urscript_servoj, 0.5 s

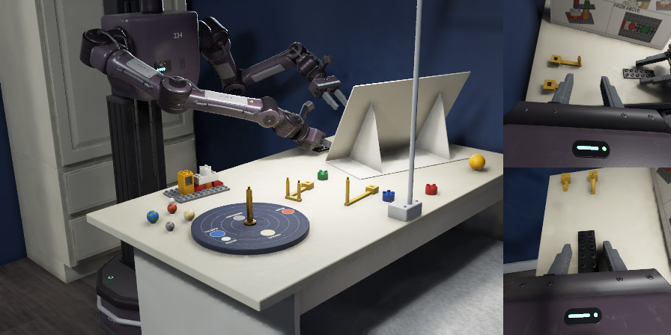R joints 63 -15 -88 43 -28 13 -128, 508 344 16, 5 87 -50, 100 -6 0, 52. L joints -29 35 58 113 -68 -12 -126, 428 516 111, 82 -7 -57, -9 -100 -1, 44. Torso joints 622. Base. Camera 1848 -1189 604, -71 63 -31, 67 74 -3
servoj([1.1054, -0.2662, -1.5278, 0.7452, -0.4829, 0.2199, -2.2323]) # right
rq_move(135) # right
servoj([-0.5026, 0.6174, 1.0193, 1.9734, -1.1864, -0.2075, -2.2045]) # left
rq_move(152) # left
set_torso([0.622])
set_base([0.000, 0.000, 0.0000])

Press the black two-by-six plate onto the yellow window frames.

servoj([1.1071, -0.2703, -1.5284, 0.7395, -0.4860, 0.2215, -2.2301]) # right
rq_move(255) # right
set_base([0.000, 0.000, 0.0003])
